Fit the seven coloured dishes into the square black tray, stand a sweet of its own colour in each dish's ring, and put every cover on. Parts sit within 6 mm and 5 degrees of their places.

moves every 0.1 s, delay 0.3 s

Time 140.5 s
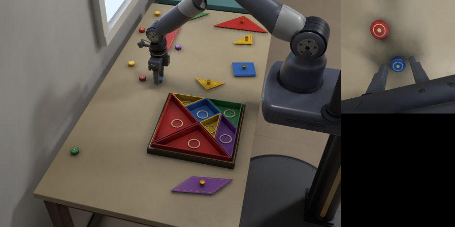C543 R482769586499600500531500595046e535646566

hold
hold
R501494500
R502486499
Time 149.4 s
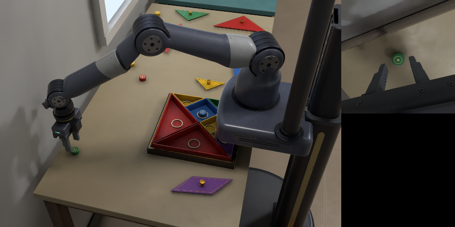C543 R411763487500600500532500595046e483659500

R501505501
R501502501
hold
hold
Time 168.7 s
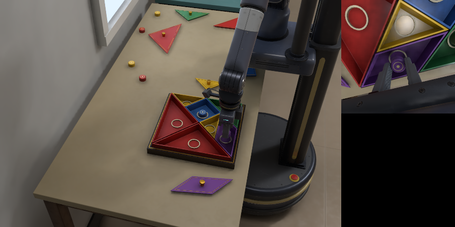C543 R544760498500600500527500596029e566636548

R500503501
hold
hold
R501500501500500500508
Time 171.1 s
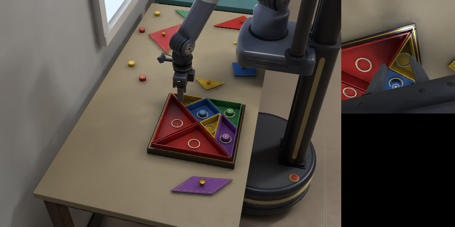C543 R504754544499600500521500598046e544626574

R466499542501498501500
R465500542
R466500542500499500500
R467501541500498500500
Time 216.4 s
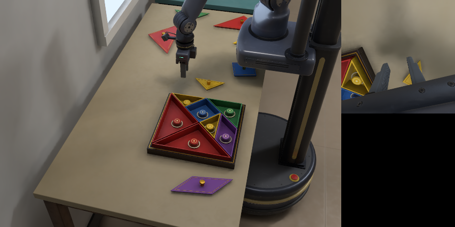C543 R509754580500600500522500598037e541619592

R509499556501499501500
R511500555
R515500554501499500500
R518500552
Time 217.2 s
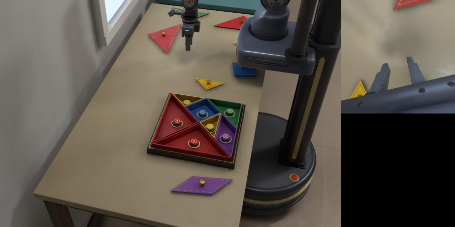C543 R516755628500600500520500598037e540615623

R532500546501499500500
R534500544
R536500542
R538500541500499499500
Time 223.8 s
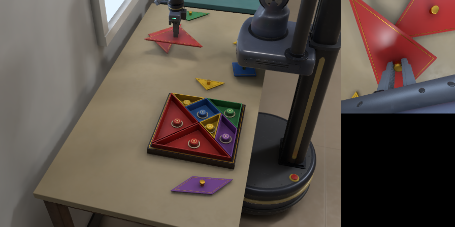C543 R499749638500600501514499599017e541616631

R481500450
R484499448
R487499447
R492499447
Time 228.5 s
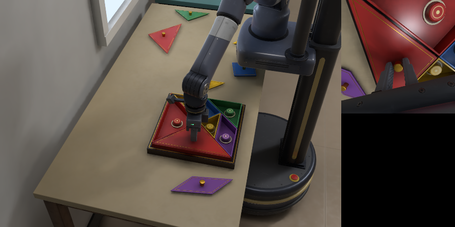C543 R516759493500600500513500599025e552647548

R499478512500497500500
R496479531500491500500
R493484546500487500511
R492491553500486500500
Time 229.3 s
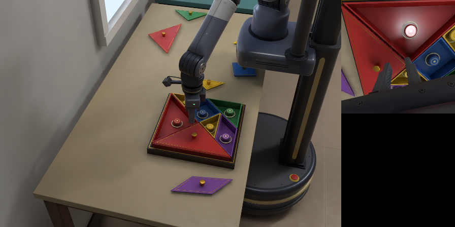C543 R513749510500600500496500600033e551633559

R493500555501485500500
R492500555501485500500
R492499555500485500500
R493499555500485500500
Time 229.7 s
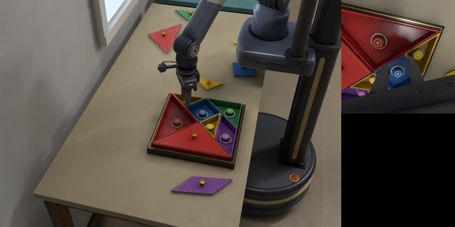C543 R509749533500600500473500596036e548625571

R493500554501485500500
R492500554501485500500
R492499554500485500500
R492499555500485501500
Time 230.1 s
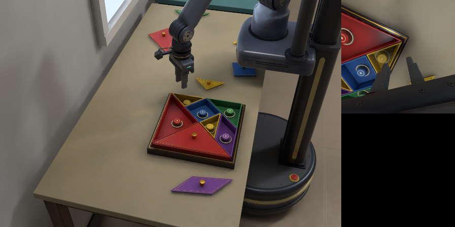C543 R505749557500600499452500588036e545620583

R493499555501485501500
R493499555501485500500
R492499554500485500500
R492500555500484500500
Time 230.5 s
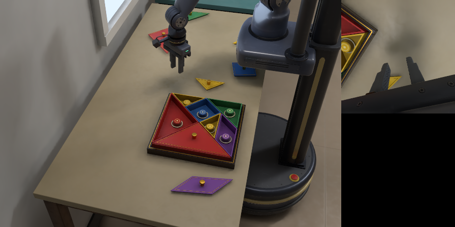C543 R501749580500600499434500575036e541617596

R493500554501484500500
R493499554501485500500
R492499555501485500500
R492499555500485500500
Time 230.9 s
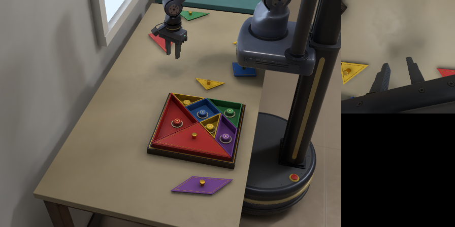C543 R497749604500600499419500558036e539617610

R493500554500485500500
R493500554501485501500
R492500554501485501500
R492500554501484500500
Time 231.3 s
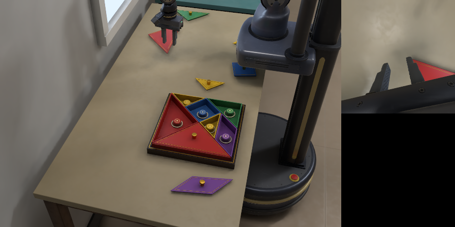C543 R493749627500600499408500538036e537618624

R493503553500485500500
R493508553500485500500
R494516544501488500500
R496523529501492500500
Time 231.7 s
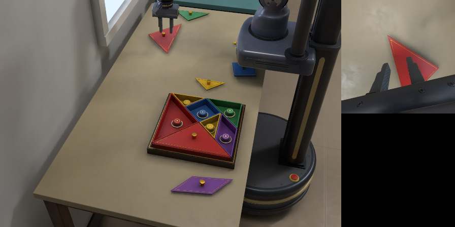C543 R489749651500600499401500516036e536621637

R498520515501495500500
R500510505
R500502500500500501500
hold
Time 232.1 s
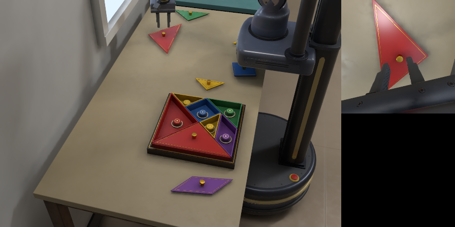C543 R486756669500600499400500499036e532630648

hold
R501507499
R501516499
R501518500
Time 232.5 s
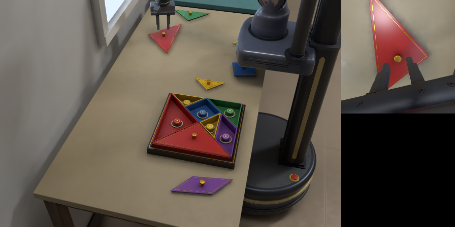C543 R486759671500600499400500497036e531632649

R500515500
R501511500
R501506500
R501502500
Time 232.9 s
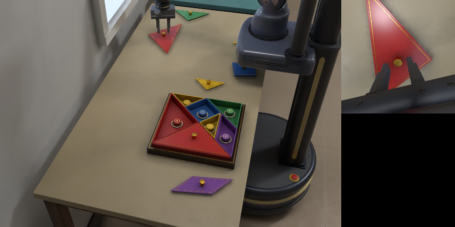C543 R486764671500600499400500497036e529635650

hold
R501500499500500500464
hold
R501499500
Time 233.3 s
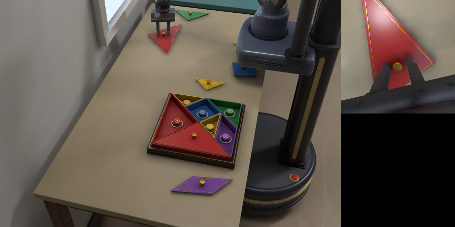C543 R486768671500600499400500497036e528638651

hold
hold
hold
hold
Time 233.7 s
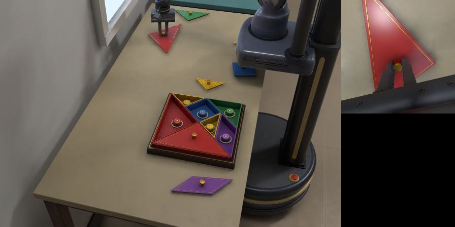C543 R486768671500600499400500497017e527638651

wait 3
R502499499
hold
R501499499
hold
hold
R501493500
R501485499500501500500
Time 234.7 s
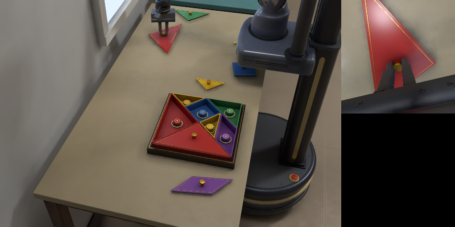C543 R486768670500600499400500497017e528638651

R502470493500504500500
R502457485500508500500
R504460470500517500500
R505473457500526500500
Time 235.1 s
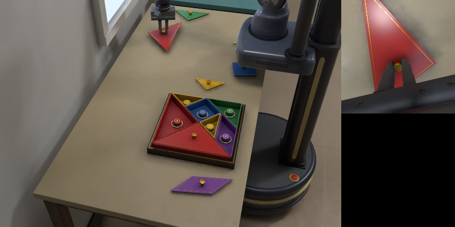C543 R486764670500600499400500498017e529636650

R505486449500530500500
R505494445500532500500
R505498444500532500500
R505499444500533500500
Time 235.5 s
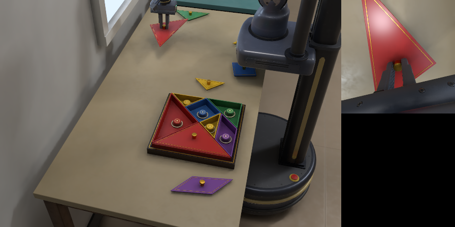C543 R487749655499600500404499528017e535623641

R506499445499533500500
R506499445499533501500
R506499445499533501500
R505500444499533500500
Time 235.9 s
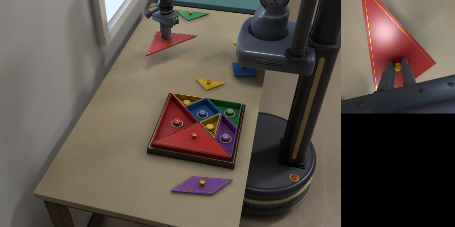C543 R490749631499600501428499569017e536619627

R505500445499533500500
R505499445500533500500
R506499445499534500500
R506499445499534500500
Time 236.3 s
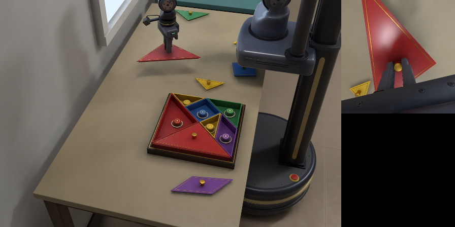C543 R492749607499600501469499595017e537618613

R505499445499533501500
R505499445499533501500
R505499445499533500500
R505499445499533500500
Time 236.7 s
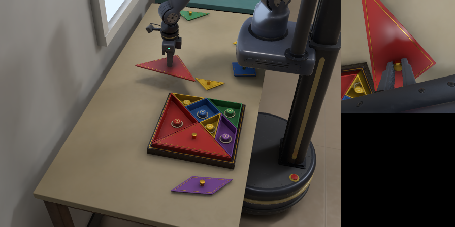C543 R495749583499600501519499598017e539619599

R505499446499533500500
R505499446499533500500
R505499446499533501500
R505499446500533501500
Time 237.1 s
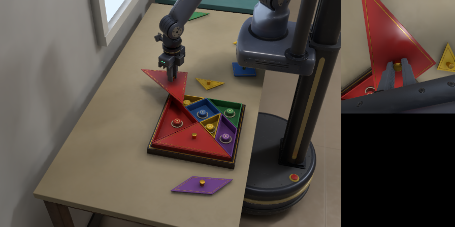C543 R497749558500600501563499578017e541622586

R505500446500532501500
R505502450499530500500
R504505458499526500500
R503508469499519501500
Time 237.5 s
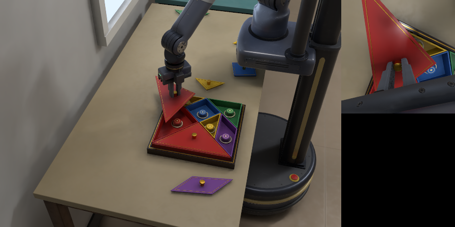C543 R500749534500600502592500539017e543627573

R502505483499511501500
R501501495
hold
hold
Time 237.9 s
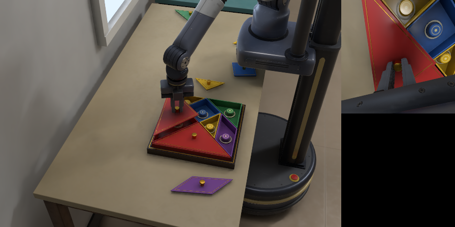C543 R501752518500600501600500506017e545635563

hold
hold
R500499502
hold
R500499502
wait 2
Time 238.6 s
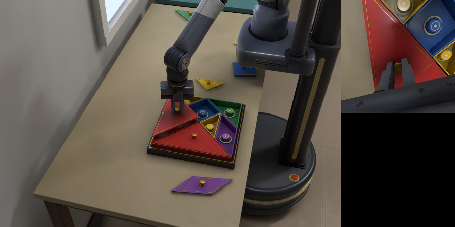C543 R501752517500600501600500504017e545635563

hold
R501507501500500499500
R501514501
R500514501
R500509500
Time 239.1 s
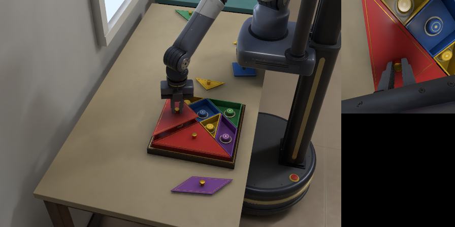C543 R501752518500600501600500504017e544635563

R501505500
R501503501
R501501501
hold
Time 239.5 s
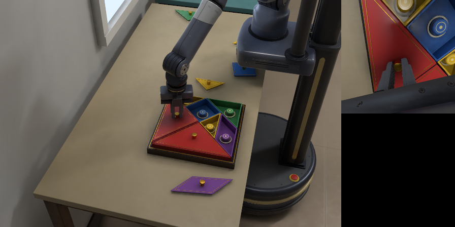C543 R501758518501600501600499504017e543639561

hold
R501500501500500500510
R501500501500500500508
hold
hold
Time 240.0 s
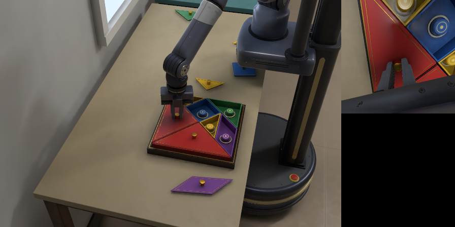C543 R501758518500600501600500504017e542640561

R500494501
R500484501
R502478511
R504478530
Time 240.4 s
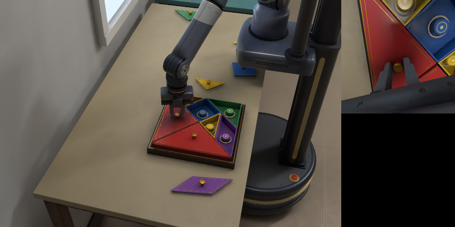C543 R501759518500600501600500504025e542640561

R505484547500500500511
R506492553
R507497554
R507499555
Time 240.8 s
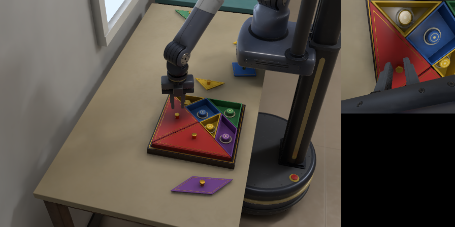C543 R502750526500600500600500504025e544632566

R506500555
R506500555
R507499555
R507499555
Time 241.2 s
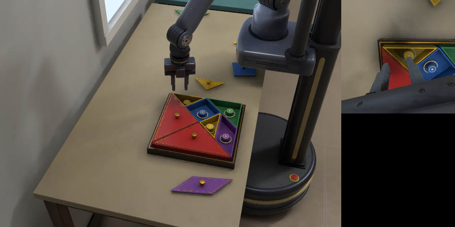C543 R504749550500600500600500505036e545623578

R506499554
R506500555
R507500555
R507499555
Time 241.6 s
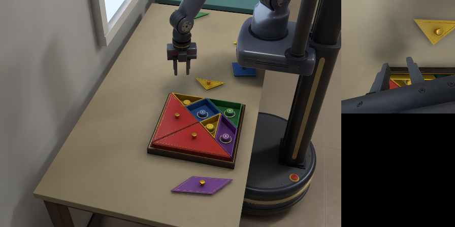C543 R506749573500600500600500504036e544617590

R506499555500501500500
R506500554
R507500555
R507499554
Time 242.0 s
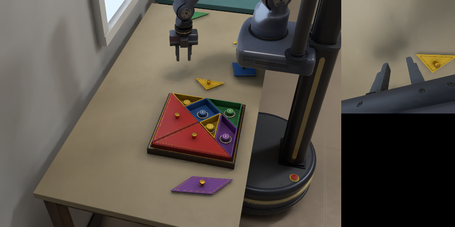C543 R508749597500600500600500504036e543614603

R506499555
R506499555
R506500554
R506500554
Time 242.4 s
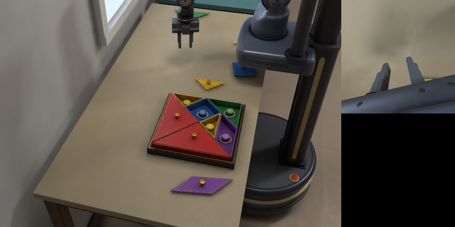C543 R511749621500600500600500504036e544612618

R506500555
R506499555
R506499554
R505500555
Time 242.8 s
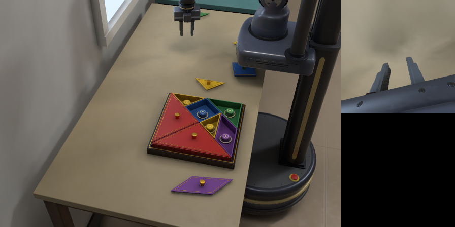C543 R513749644500600500600500504036e545613632

R505500555
R506500554
R506499555
R506499555501501500500
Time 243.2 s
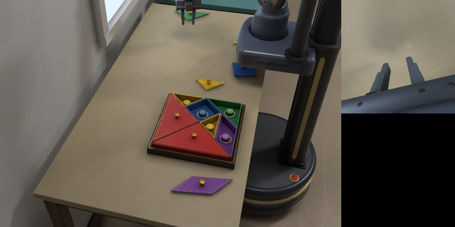C543 R515749668500600500600500504036e548615646

R506500554
R506500554
R506503553
R506509551
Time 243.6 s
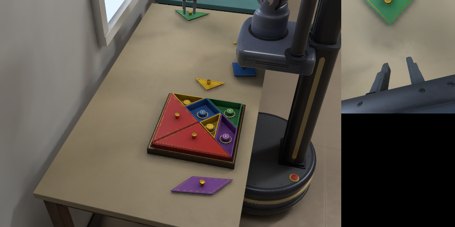C543 R517749692500600500600500503036e551619658

R505516542
R503523529
R502521515
R501510505
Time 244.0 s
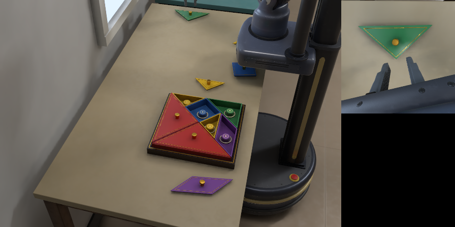C543 R519752715500600500600500503036e553627671

hold
hold
hold
hold
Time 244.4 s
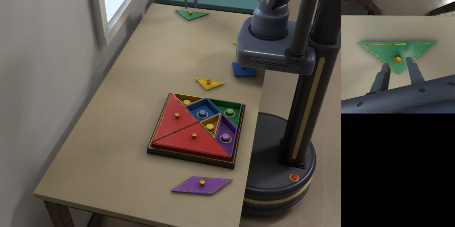C543 R520759721500600500600500503036e552634677

hold
R500500498
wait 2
R501499499
hold
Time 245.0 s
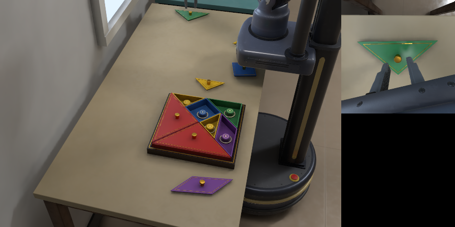C543 R520759720500600501600500503036e552634677

R501501499
R500508500
R500516500
R500518500
R501515500
R501511500
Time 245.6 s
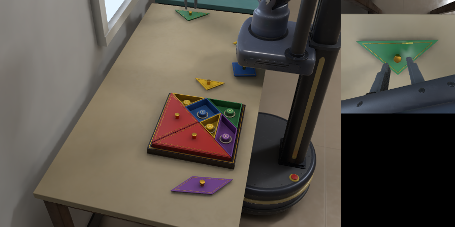C543 R520760720500600501600500503036e552635678

R500506500
R500503499
hold
hold
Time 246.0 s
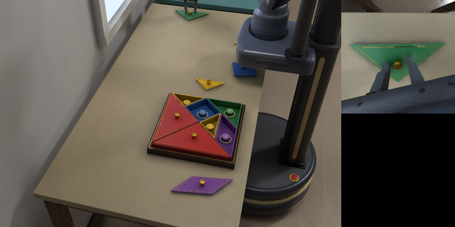C543 R520767720500600501600500503036e550640680

R501499499500500500464
hold
hold
hold
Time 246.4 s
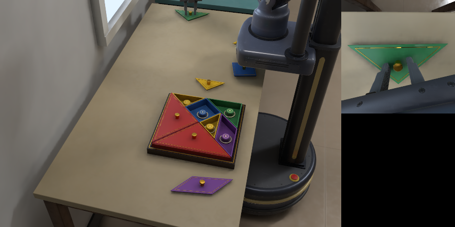C543 R519768720500600501600500503036e550640680

hold
hold
hold
hold
